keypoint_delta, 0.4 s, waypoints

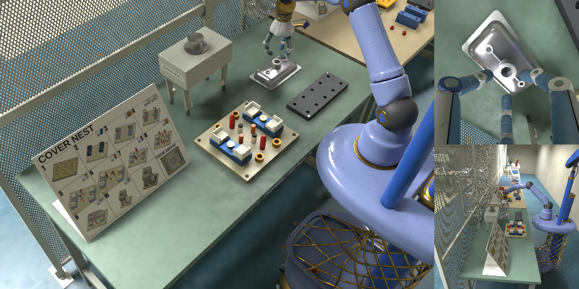R 244 1034 1354, 0 100 0, -41 0 -91, 46, tips 0 -31 146, 26 15 146, -26 15 147. Base. Camera 1146, 0 76 65, 100 0 0

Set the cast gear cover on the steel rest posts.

R498553501503501510495501489t500494500i505503500m495502500
